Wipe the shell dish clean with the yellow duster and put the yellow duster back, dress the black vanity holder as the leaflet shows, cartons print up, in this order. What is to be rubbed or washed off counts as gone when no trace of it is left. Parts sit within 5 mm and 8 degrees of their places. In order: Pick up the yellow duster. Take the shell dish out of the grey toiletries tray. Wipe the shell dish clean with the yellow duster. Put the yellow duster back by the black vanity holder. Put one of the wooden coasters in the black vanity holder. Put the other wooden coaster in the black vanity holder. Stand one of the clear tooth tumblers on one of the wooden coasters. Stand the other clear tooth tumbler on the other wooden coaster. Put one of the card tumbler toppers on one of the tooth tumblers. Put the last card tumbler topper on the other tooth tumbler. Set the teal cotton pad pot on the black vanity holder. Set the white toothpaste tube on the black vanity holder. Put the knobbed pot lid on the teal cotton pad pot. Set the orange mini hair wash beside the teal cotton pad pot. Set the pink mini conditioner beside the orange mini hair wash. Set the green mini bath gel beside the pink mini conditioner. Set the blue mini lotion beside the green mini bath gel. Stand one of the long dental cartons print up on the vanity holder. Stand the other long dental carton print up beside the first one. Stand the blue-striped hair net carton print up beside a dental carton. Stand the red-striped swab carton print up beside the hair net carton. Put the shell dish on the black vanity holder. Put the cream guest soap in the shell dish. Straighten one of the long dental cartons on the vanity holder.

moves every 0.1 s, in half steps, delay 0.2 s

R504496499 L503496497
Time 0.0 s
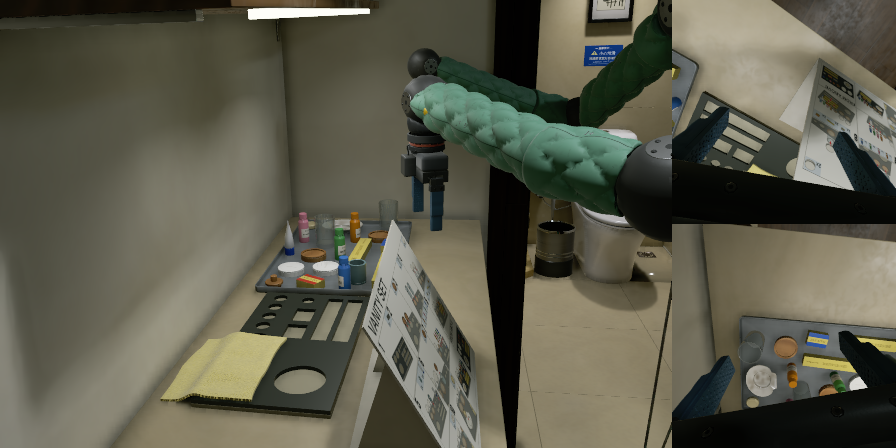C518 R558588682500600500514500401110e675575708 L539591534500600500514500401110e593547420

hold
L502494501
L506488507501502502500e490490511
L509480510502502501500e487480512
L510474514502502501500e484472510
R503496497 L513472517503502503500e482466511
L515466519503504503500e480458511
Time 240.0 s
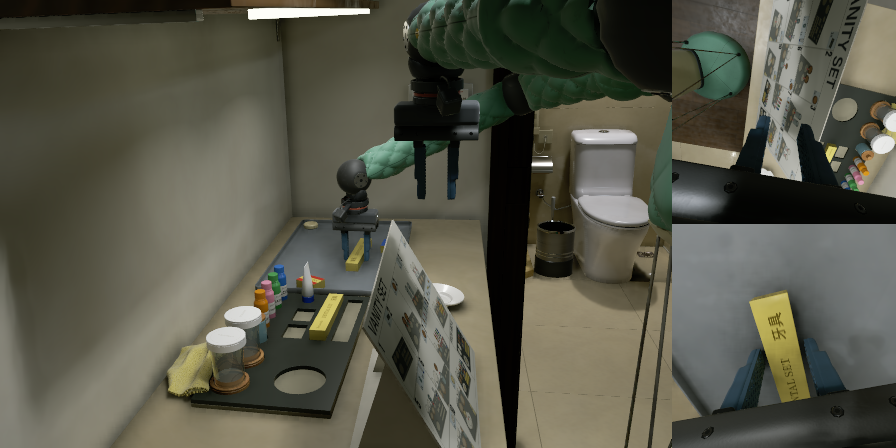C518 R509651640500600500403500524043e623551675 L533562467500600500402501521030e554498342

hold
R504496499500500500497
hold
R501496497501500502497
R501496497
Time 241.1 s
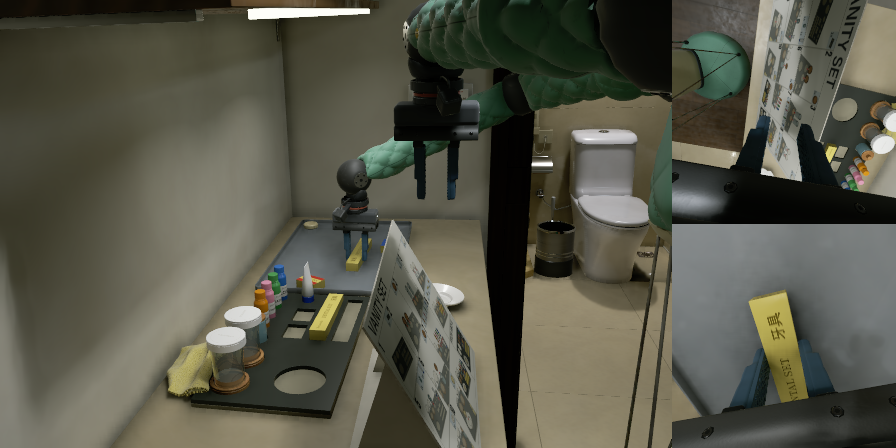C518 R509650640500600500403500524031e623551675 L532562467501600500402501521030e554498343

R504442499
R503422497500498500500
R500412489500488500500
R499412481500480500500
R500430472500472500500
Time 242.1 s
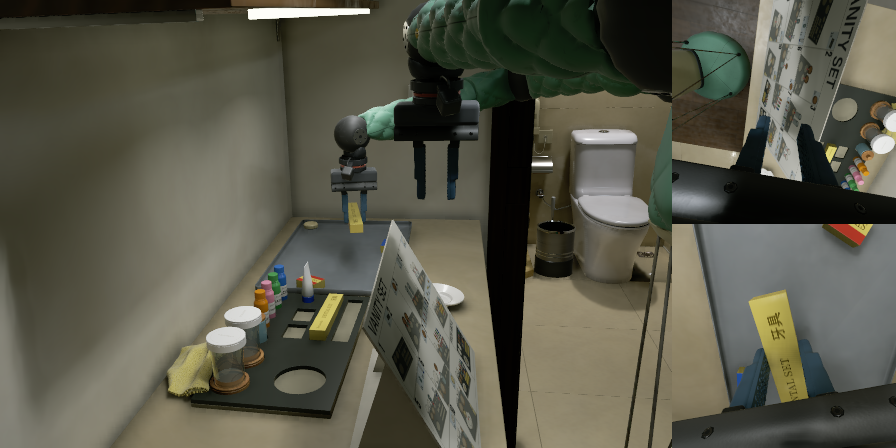C518 R508622632500600500400500493031e625543677 L532562467501600500402501521030e554498343

R500486466500464500500
R500488466500464500500e473516491
R501490468500464500500
R499492468500464500500
R498494467500464500500
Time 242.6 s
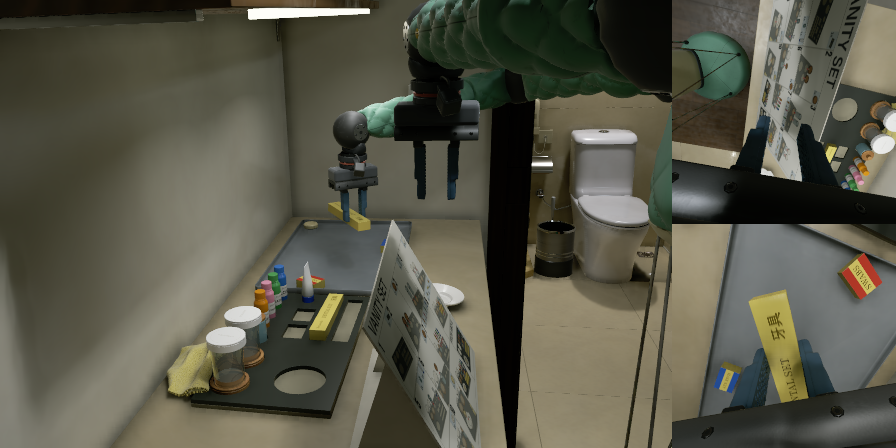C518 R507618623500600500409500459031e622544676 L533562467501600500402501521030e554498343

R500494466500464500500
R501496468500464500500
R501496468500462500500
R501496468500464500500
R500496466500464500500
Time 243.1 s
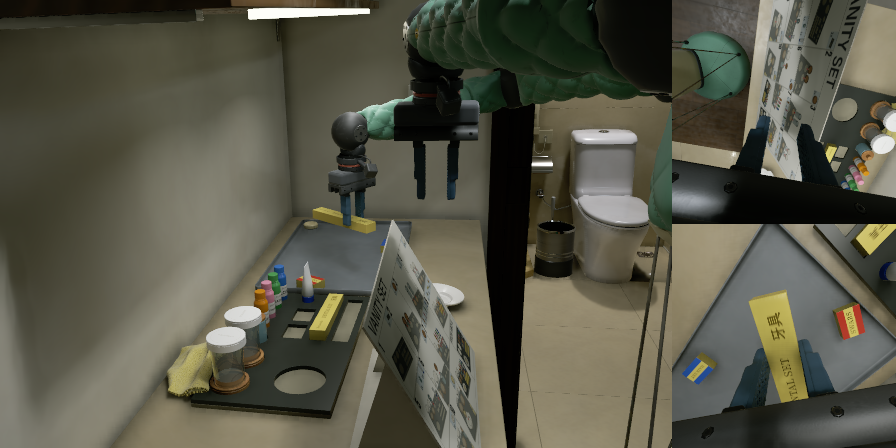C518 R507618615500600500428500430031e619547674 L532562467501600500402501521030e554498343

R500496466501464502500
R500496466501464502500
R499496468500464500500
R499496468500464500500
R500496466500464500500
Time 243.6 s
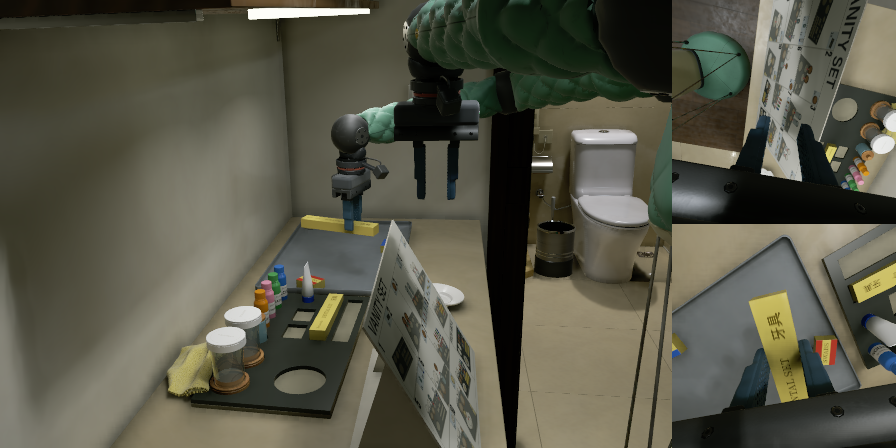C518 R506618606500600500456500410031e615550673 L532562467501600500402501521030e554498343

R500496466500464500500
R501498468500464500500
R501498468500462500500e469514486
R499496468500464500500
R499494468501464502500
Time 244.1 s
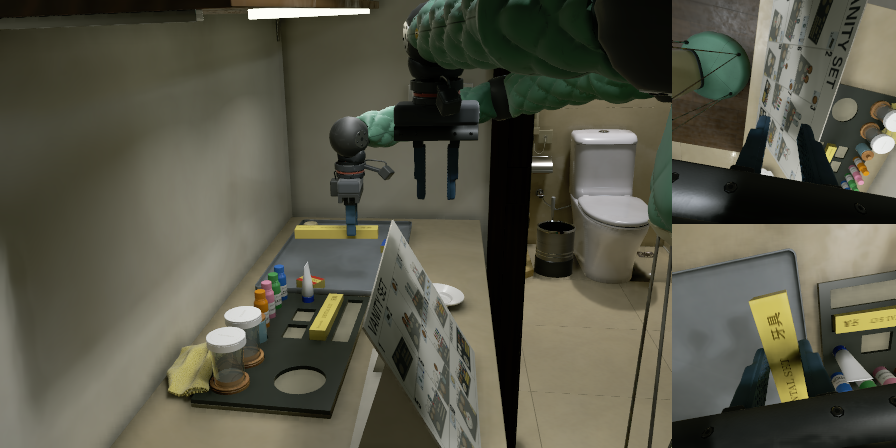C518 R506618598500600499491499400031e610553670 L532562467501600500402501521030e554498343

R501496468500464500500
R501496468500464500500
R500496466500464500500
R500496466500464500500
R501496468500464500500
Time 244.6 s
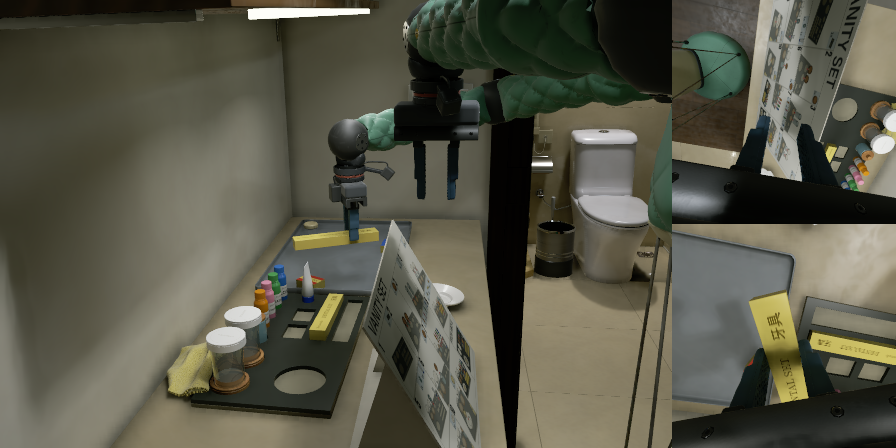C518 R505618589500600500526500403031e605556668 L532562467501600500402501521030e554498343

R501498468501464502500
R499498468501464502500
R499498468500464500500
R500498466500464500500
R501502468500464500500
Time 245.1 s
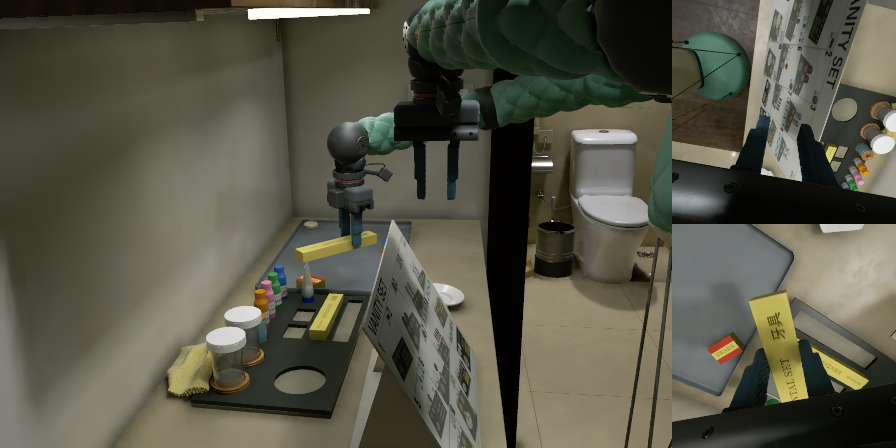C518 R504618581500600500557500418031e600559665 L532562467501600500402501521030e554498343

R499504468500464500500
R498506467500464500500
R500510466500464500500e469512480
R501514468501464502500
R501520468501464502500
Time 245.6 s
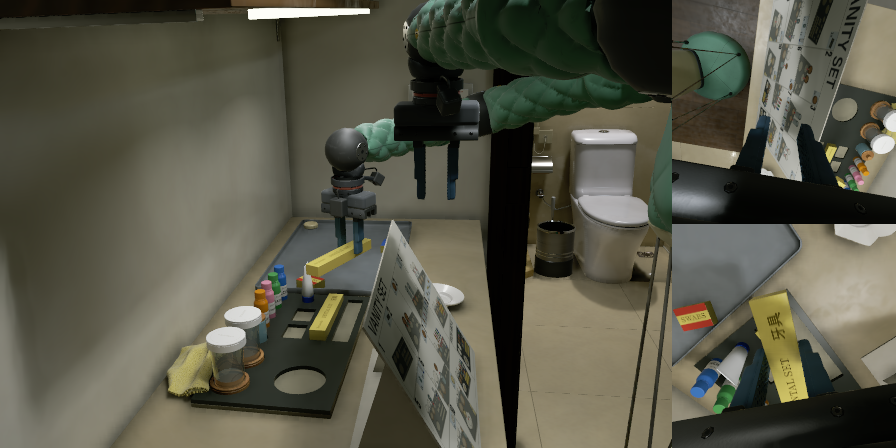C518 R503620572500600500582500443031e594562661 L532562467501600500402501521030e554498343

R501528468500466500500
R500538472500468500500
R499546475500472500500
R499550481500480500500
R502550489501490502500
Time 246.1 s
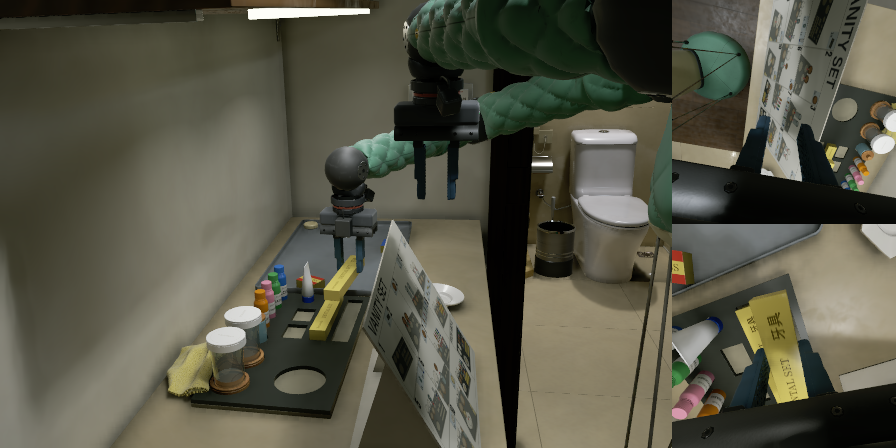C518 R503629564500600500596500472031e590566657 L532562467501600500402501521030e554498343

R504542494501496502500
R503530497
R502512499
R502502499
hold
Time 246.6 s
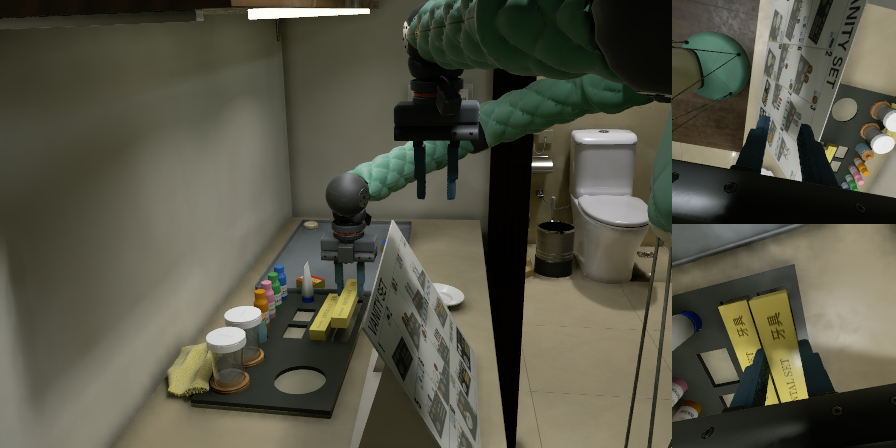C518 R503641562500600500598500479031e589571654 L532562467500600500402501521030e554498343

hold
hold
R503500497
R503506497
R504508499
R502508499
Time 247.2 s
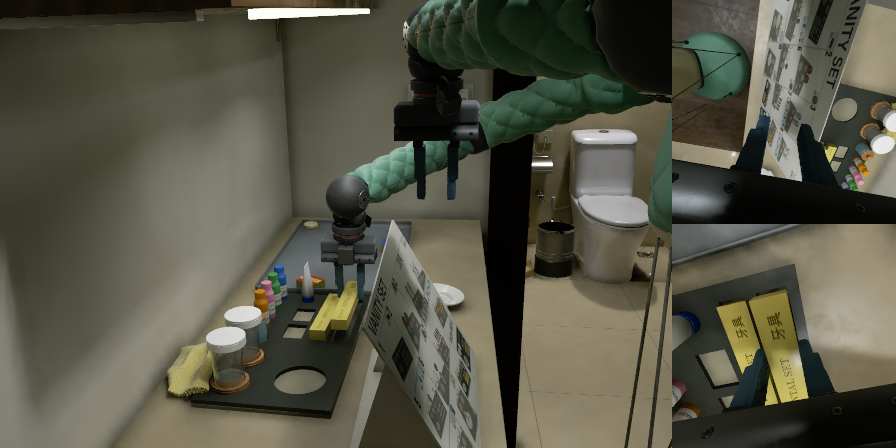C518 R503642562500600500598500479031e589571654 L532562467501600500402501521030e554498343

R501506497
R503506497
R503508497
R501508497
R502506499
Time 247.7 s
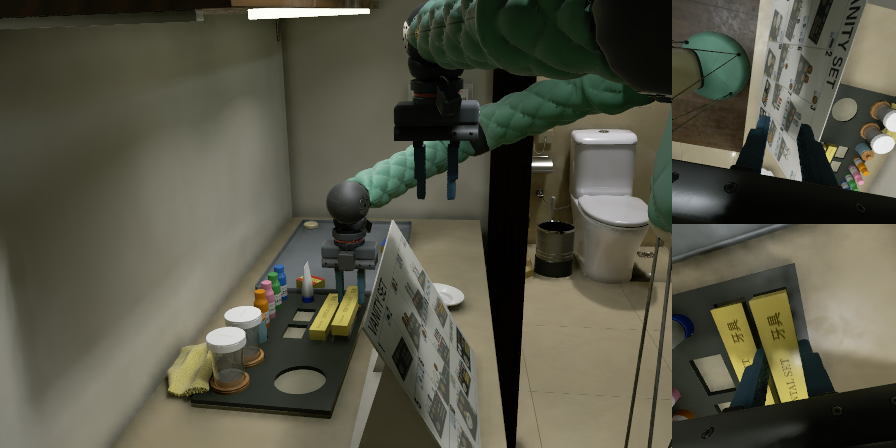C518 R503645562500600500598500479031e589572654 L532562467501600500402501521030e554498343

R502506499
R502504499
R503502497
R503502497
hold
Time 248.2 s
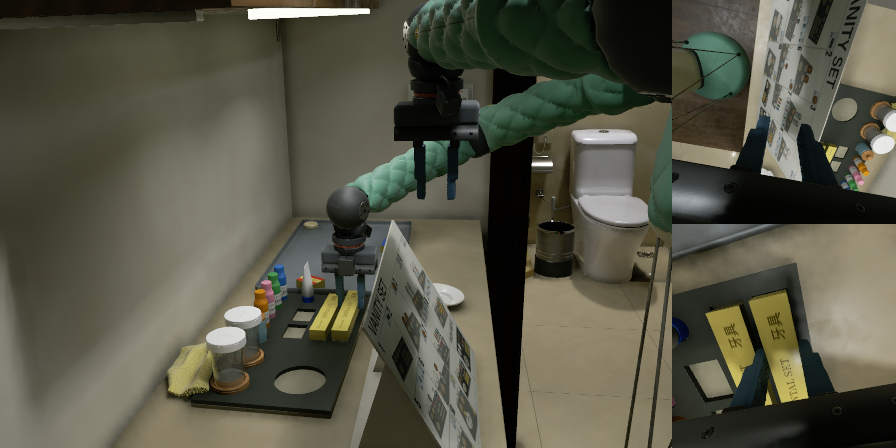C518 R503647562500600500598500479031e589574653 L532562467501600500402501521030e554498343

R502502499
R502504499
R501506497
R501504497
R503502497
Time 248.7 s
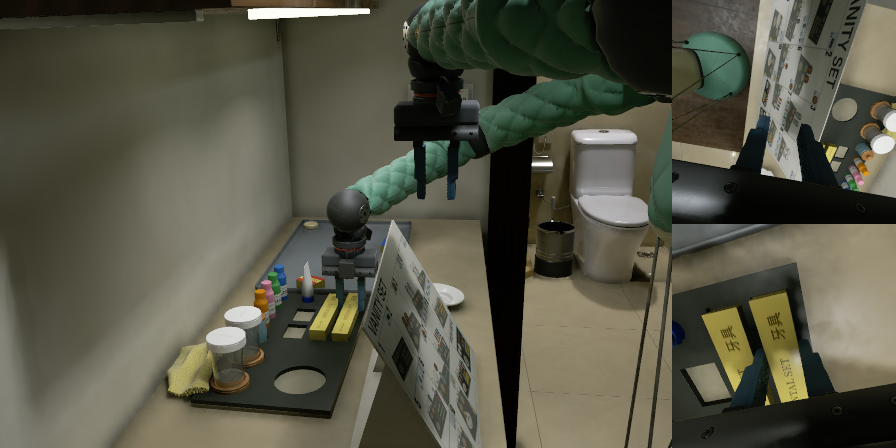C518 R503649562500600500598500479031e589574653 L532562467501600500402501521030e554498343

R502496499
hold
hold
R503496497
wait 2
R502496499500500500504
hold
R501494497
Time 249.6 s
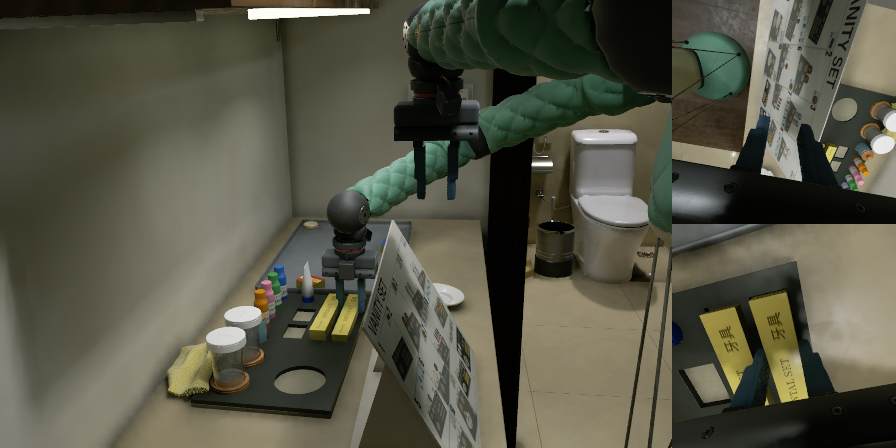C518 R503649562500600500598500479031e589574653 L532562467501600500402501521030e554498343

R503482497
R505464502
R509444518
R515440539
R521456567500502500503
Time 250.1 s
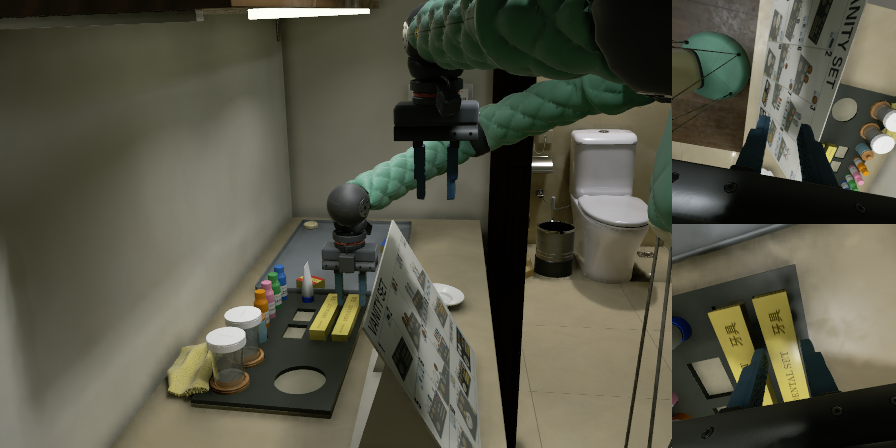C518 R503644563500600500598500479035e589573654 L532562467501600500402501521030e554498343

R529476588
R531492595
R532496597500502500500
R532498597
R532498597500502500503
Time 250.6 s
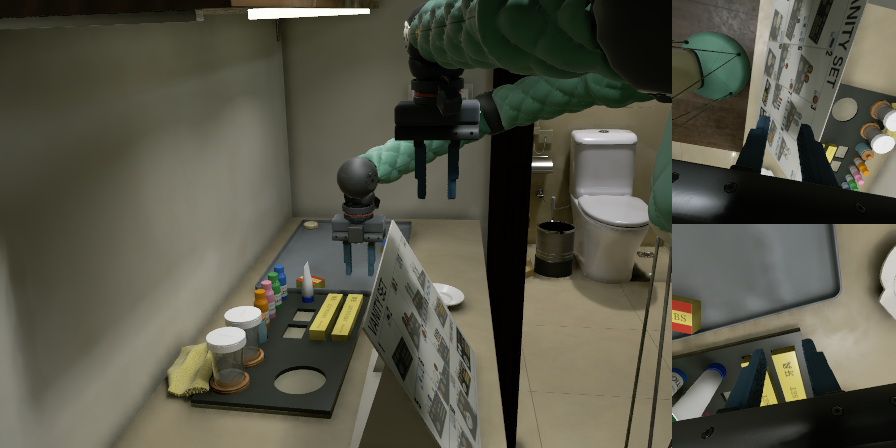C518 R509637584500600500598500478038e602562665 L533561467500600500402501521030e554498343

R533498599
R532496597500502500500
R533496599502504499500
R530496598502504499503
R532496597
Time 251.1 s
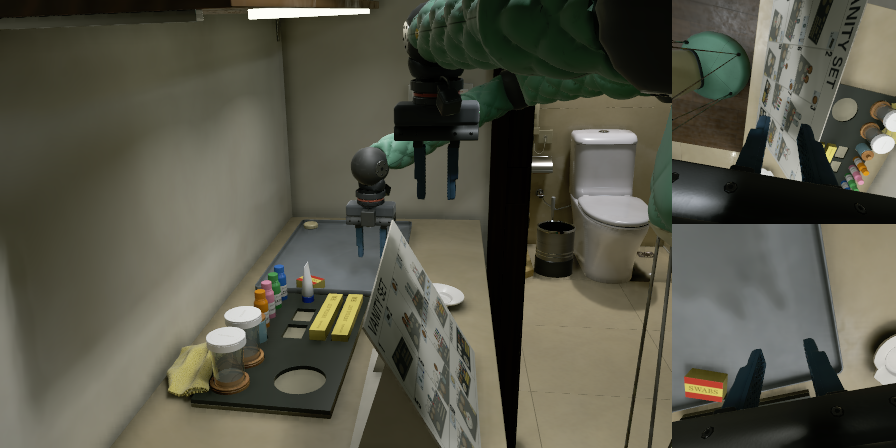C518 R518637612500600500597500476041e620548675 L533562467500600500402501521030e554498343

R532496597500502500500
R530496598
R531496595500502500503
R533494599
R533500594500502500500
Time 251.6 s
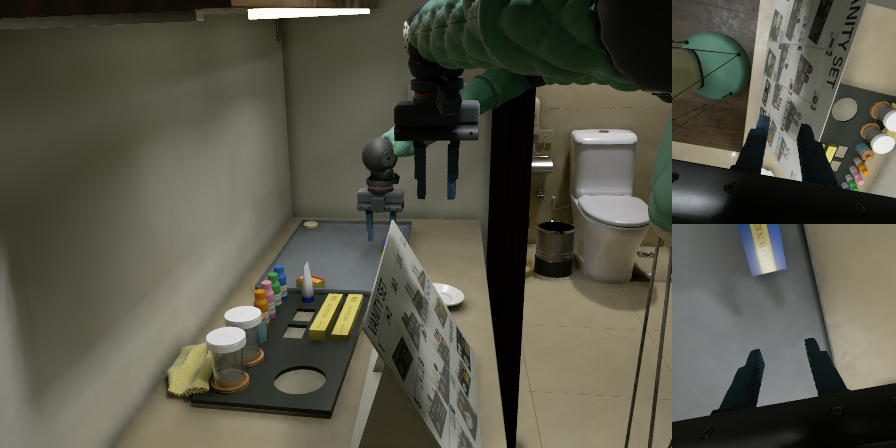C518 R526637642500600500597500474047e637531680 L533562467500600500402501521030e554498343

R528514581
R521526562503502501500
R513530534
R504524509
R501510497500500500500
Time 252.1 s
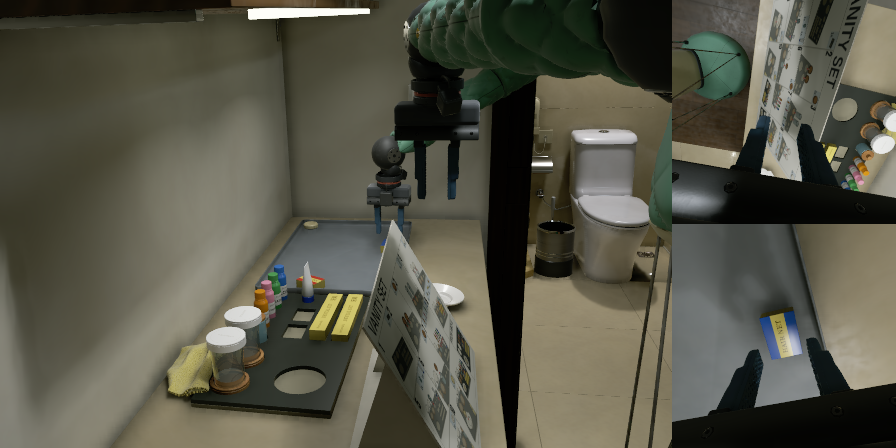C518 R532642661500600500596500472047e642525681 L533561467500600500402501521030e554498342

hold
hold
hold
R501504497
R501512497
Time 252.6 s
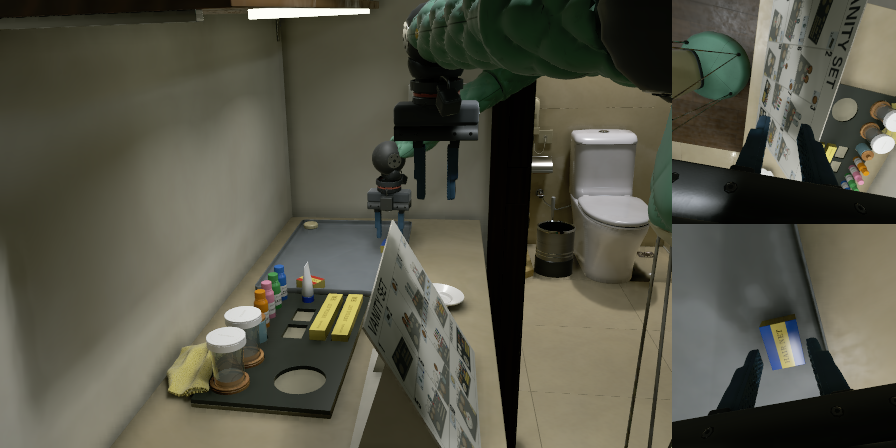C518 R532644661500600500596500472047e642526681 L532562467501600500402501521030e554498342

R501520497
R501522497
R501518497
R501510497
hold
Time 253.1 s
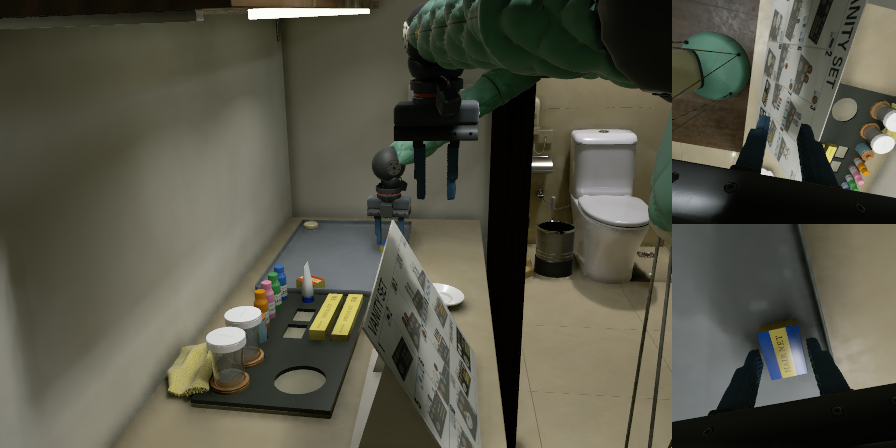C518 R532649661500600500596500472047e640529681 L532562467501600500402501521030e554498342

R504496499
R504496499500500500497
hold
hold
R502496499500500500497
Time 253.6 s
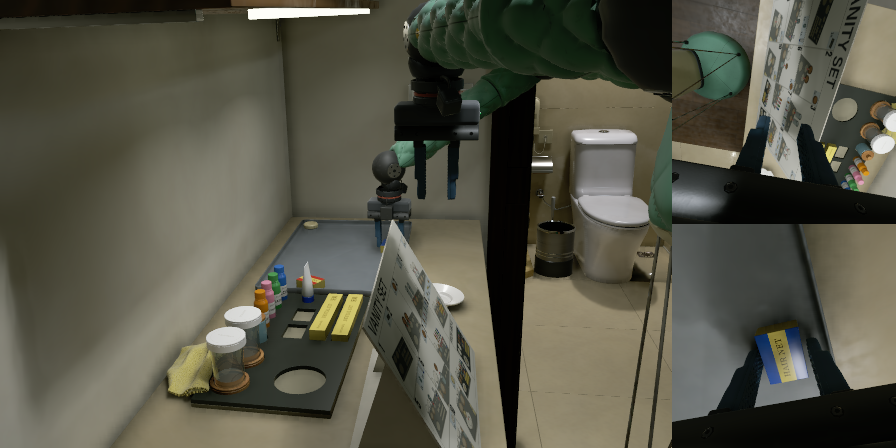C518 R532651661500600500596500472047e640529680 L533561467500600500402501521030e554498342

R502496499500500500497
R501496497501500502497
R501496497501500502497
R504496499500500500497
hold
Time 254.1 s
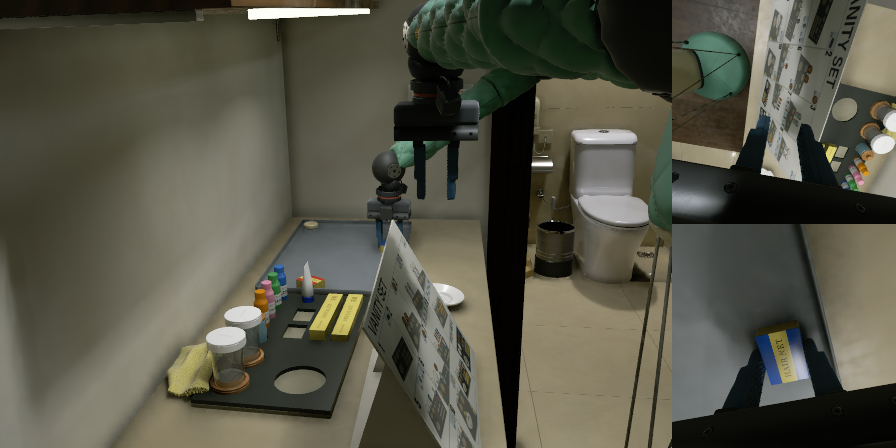C518 R532651661500600500596500472040e639529680 L532562467501600500402501521030e554498342

R502496499500500500497
R501494497
R501482497
R503468497500500500497
R500446487
R496432472
R492442443
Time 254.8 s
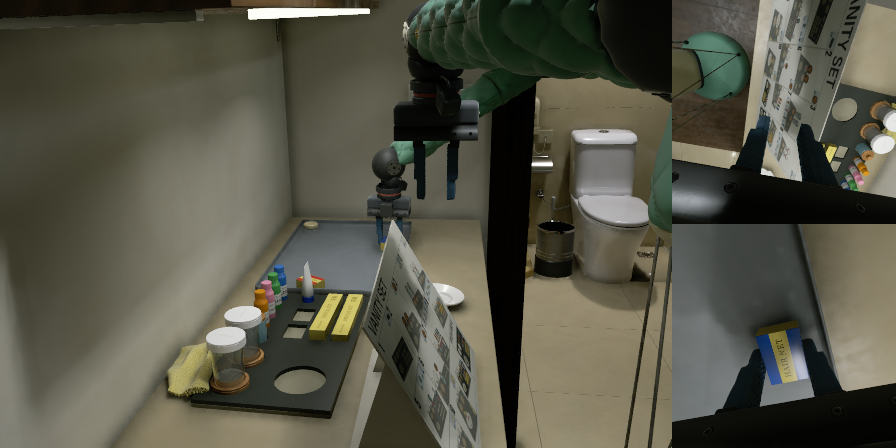C518 R532648661500600500596500472039e640528681 L532562467501600500402501521030e554498342

R486464418502498499500
R481484404
R479494399500498500500
R480498401e452552490
R481498398e446550488
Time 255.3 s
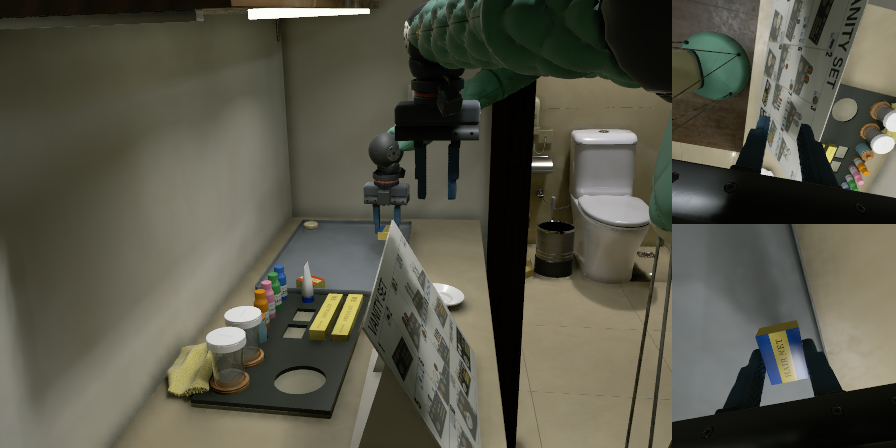C518 R529636644500600500596500473039e639529680 L533561467500600500402501521030e554498342

R479494399500498500500
R480496401
R473498399498498501500
R467496401
R465496406500498500500
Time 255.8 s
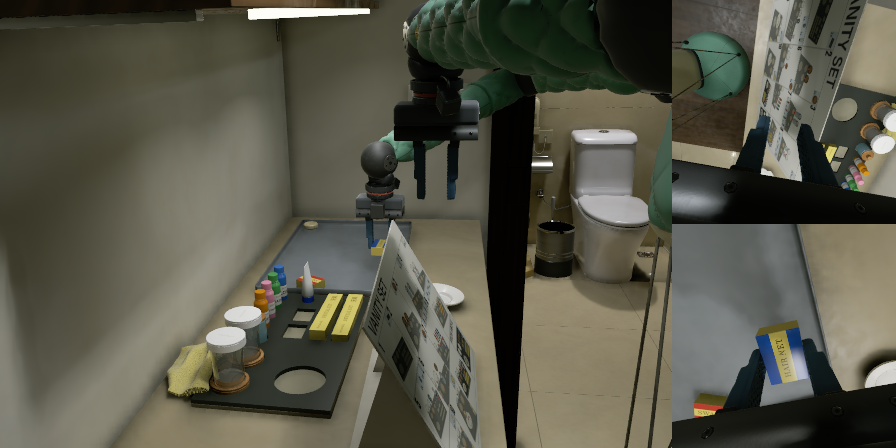C518 R523636617500600500597500474039e627541677 L532562467501600500402501521030e554498343

R460498406
R457498409
R452496407500498500500
R450496412
R444496414501498502500
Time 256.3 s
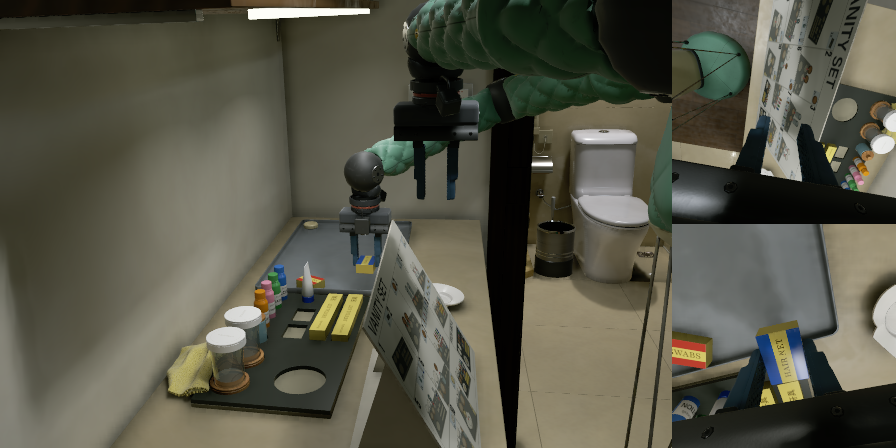C518 R510636588500600500597500476039e605560666 L532562467501600500402501521030e554498343

R441496416501498502500e413544439
R437496419
R434496420500498500500
R436498421
R436496421501498502500
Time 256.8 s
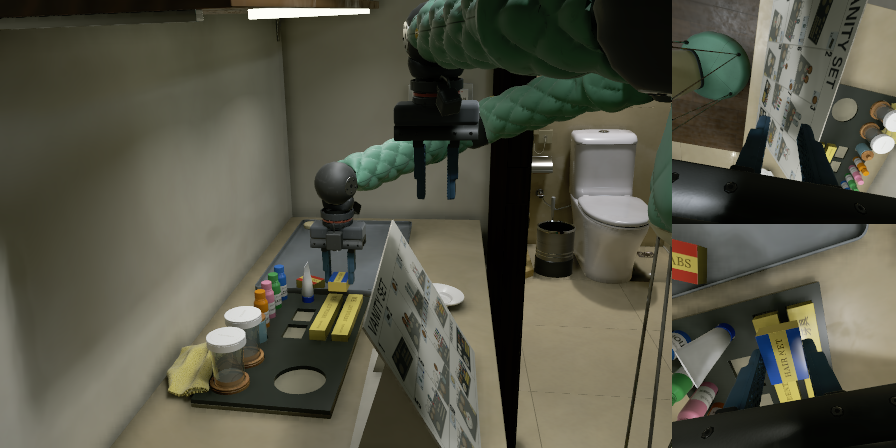C518 R495636568500600500597500477039e587569654 L532561467500600500402501521030e554498343

R434496422
R444502429
R451508437501498502500
R471518464
R491522486
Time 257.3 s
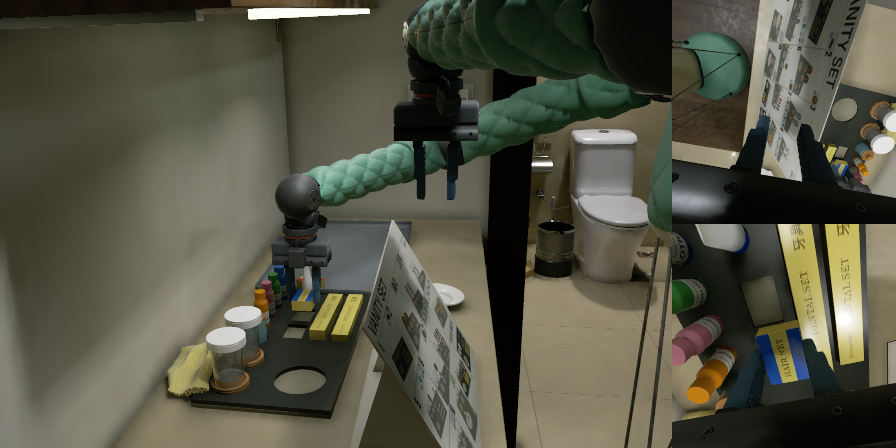C518 R478637547500600500598500479039e568577635 L532562467501600500402501521030e553498343

R501514497
R503502501
hold
hold
hold
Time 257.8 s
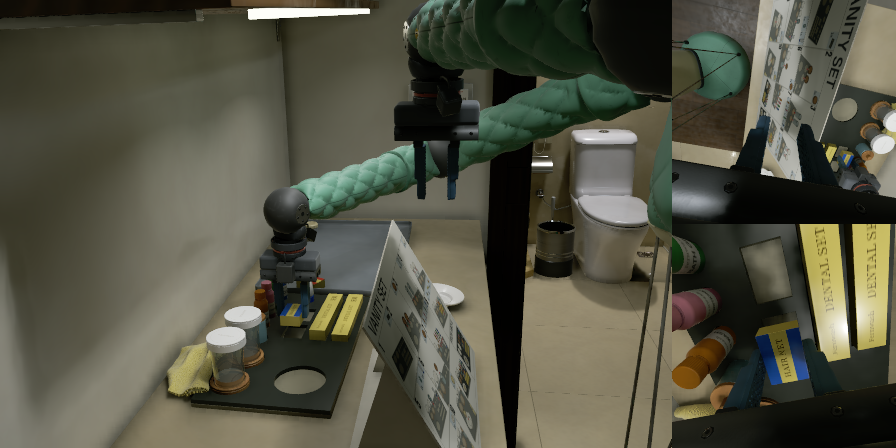C518 R474641542500600500598500480039e565580630 L533561467500600500402501521030e553497343

R502500499
R504506499
R504508499
R502508499
R502506499
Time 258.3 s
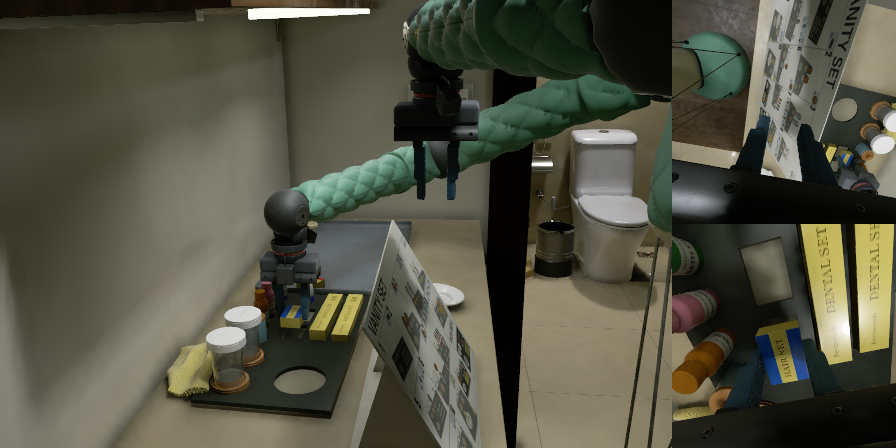C518 R474643542500600500598500480039e565580630 L532562467501600500402501521030e553498343

R502506499
R502506499
R501508497
R501508497
R504506499
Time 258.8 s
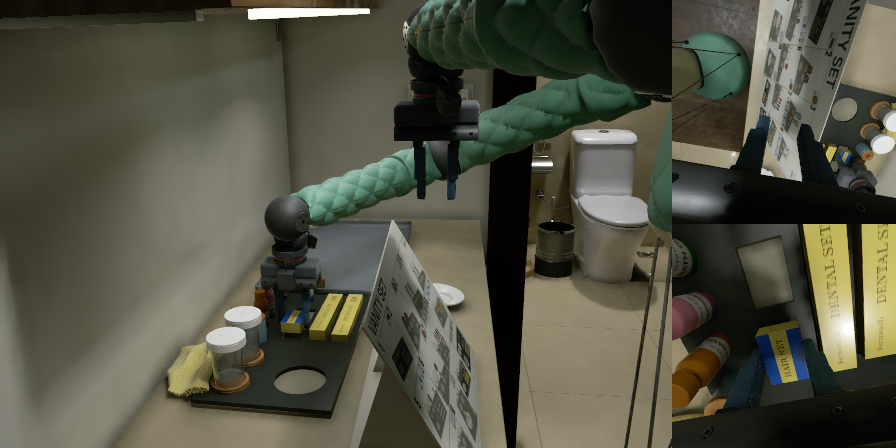C518 R474646542500600500598500480039e565582630 L532562467500600500402501521030e553498343

R504504499
R502502499
R502500499
R504502499
R503504497
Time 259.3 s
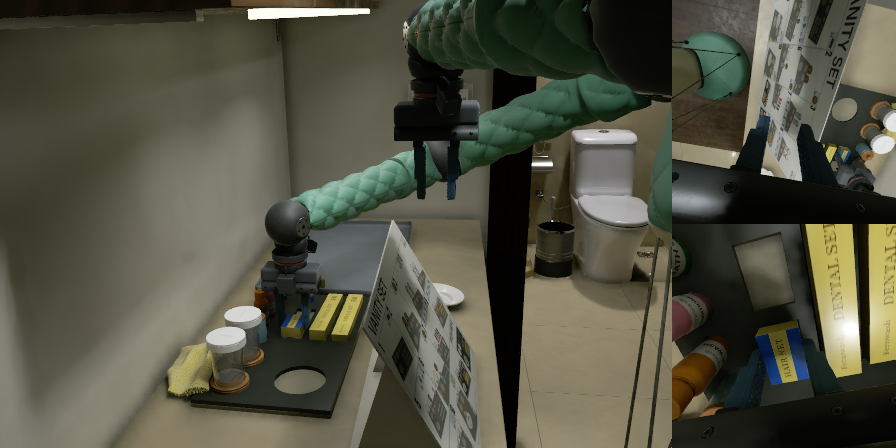C518 R474648542500600500598500480039e566582629 L532562467501600500402501521030e553498343

R503506497e489502487
R504508499
R502508499
R502494499
hold
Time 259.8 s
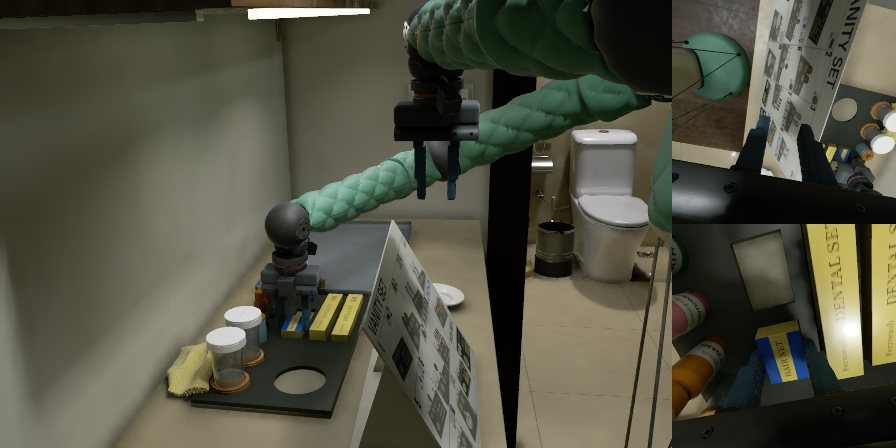C518 R473649542500600501598500480039e565582629 L532562467501600500402501521030e553498343

R502494499
hold
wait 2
R504498499
R502500499
R502502499
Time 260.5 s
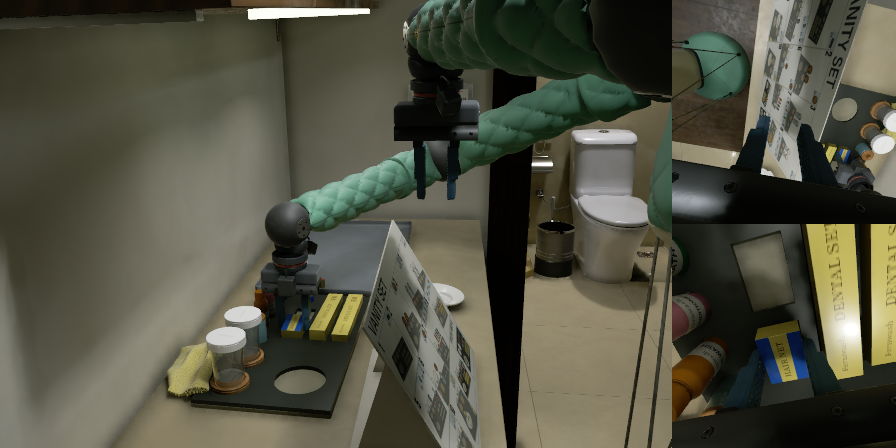C518 R474648542500600500598500480039e565582630 L532562467501600500402501521030e553498343

R501504497
R501506497
R504508499
R504510499
hold
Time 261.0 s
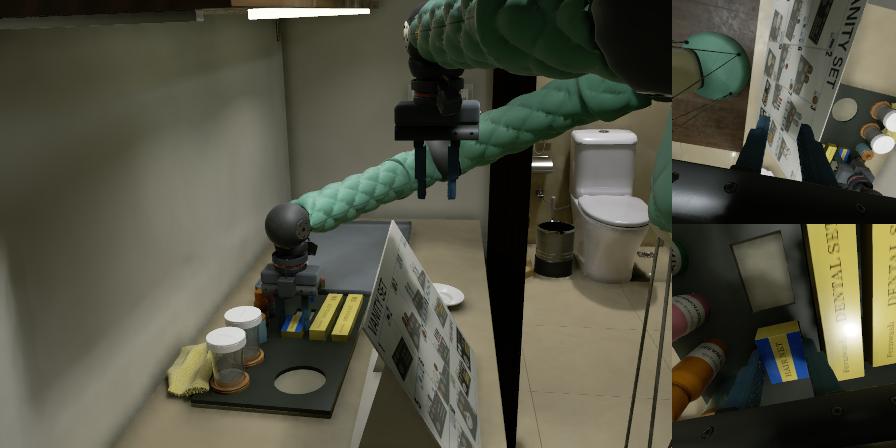C518 R474649542500600500598500480039e565582629 L533561467500600500402501521030e553498343

R502496499
hold
hold
hold
hold
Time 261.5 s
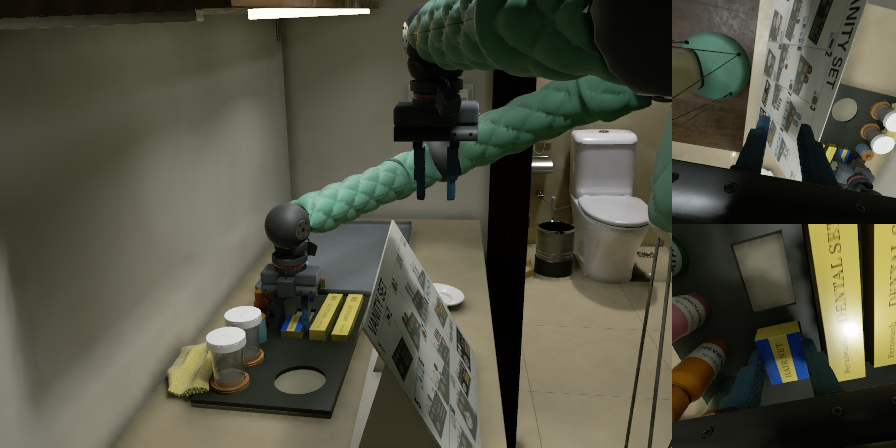C518 R473649542500600500598500480039e565582629 L532562467501600500402501521030e553498343

R503496497
R503496497500500500504
hold
hold
hold
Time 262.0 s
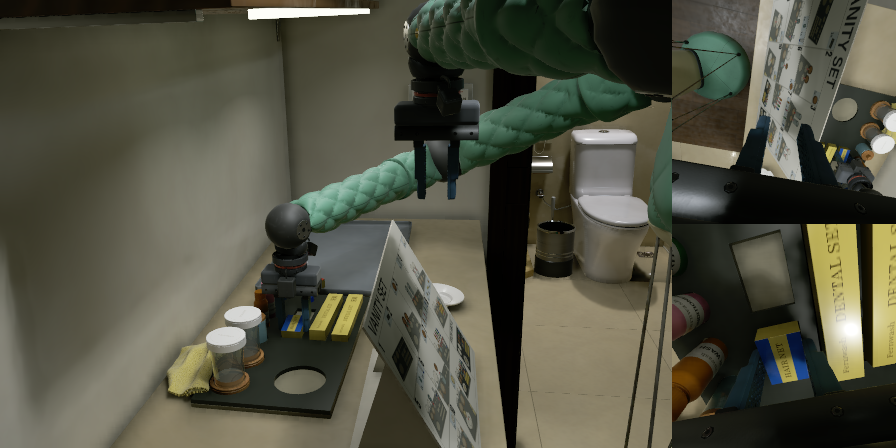C518 R474649542500600500598500480040e565582629 L533561467500600500402501521030e553498343

R502492499
R502480499
R503460501500504500500
R503436507500510500500
R504422516502516499503
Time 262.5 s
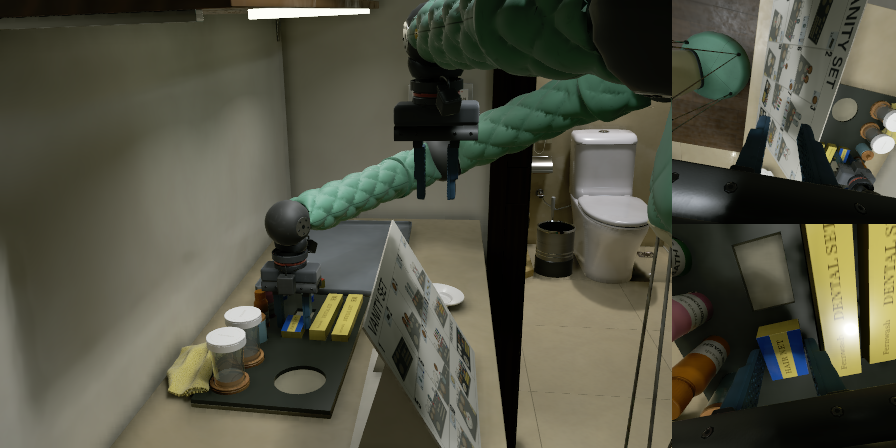C518 R474647542500600500598500479043e565582630 L532562467501600500402501521030e553498343

R507428525502526499500
R508442531500532500500
R505456537500534500500
R505466537500536500500
R506472534500536500500
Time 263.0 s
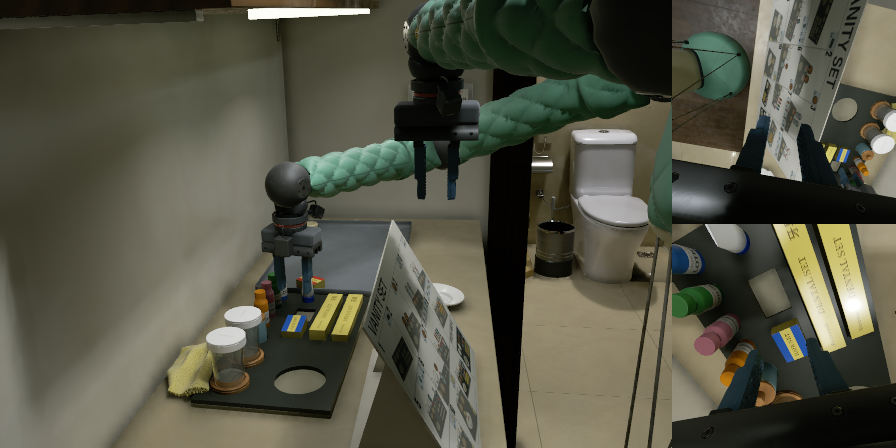C518 R474628550500600501589501455046e568575636 L533561467500600500402501521030e553498343

R506478534500536500503
R506482534500536500500e508494510 L503498497
R507484536500536500500
R507486536500536500500
R507488536500536500503
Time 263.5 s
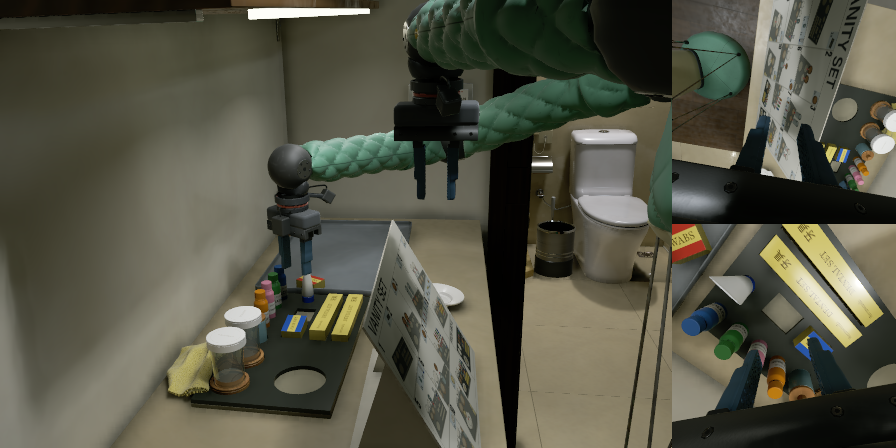C518 R475623559500600500571500429049e572573641 L532562467501600500402501521030e553498343

R505486537500536500500
R505486537500536500500
R506488534500534500500
R507486536500536500503
R507486536500536500500
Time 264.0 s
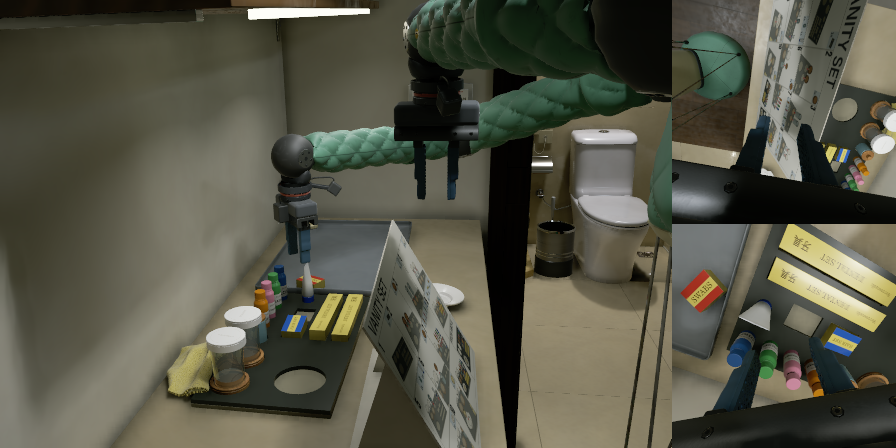C518 R476621570500600500542500409052e577572646 L532562467501600500402501521030e554498343

R506486534500536500500
R506486534500536500500
R507486536500536500503
R507488536500536500500
R507490536500536500500e505492507
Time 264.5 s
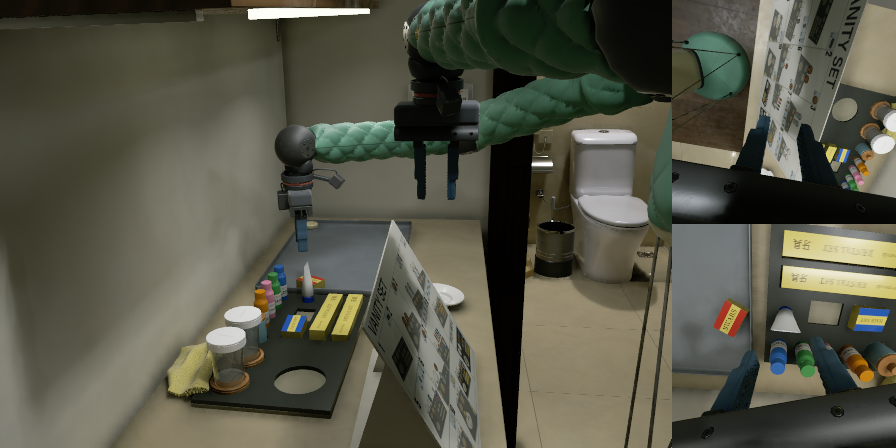C518 R478618581500600500505500400058e584570651 L533562467501600500402501521030e554498343

R505490537503536501500e504494505
R504492535503536501503e505502502
R506498534500536500500e505504502
R507502536500534500500
R507510536500536500500
